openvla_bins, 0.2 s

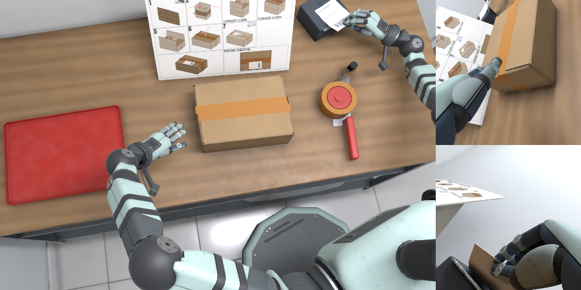R 397 -373 1253, -77 -26 58, -44 -44 -79, 0, tips 13 34 104, 18 44 105, 3 42 105, -10 40 102. L -145 24 1095, -2 27 96, -62 75 -22, 25, tips 47 -87 62, 22 -120 81, 4 -129 86, -14 -119 85. Base. Camera 1222, 1 -26 -97

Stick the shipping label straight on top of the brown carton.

140 129 103 128 128 128 0 128 128 128 128 128 128 128 128 128 128 128 128 128 128 128 128 128 128 78 128 128 128 128 128 128 128 128 128 128 128 128 128 128 128
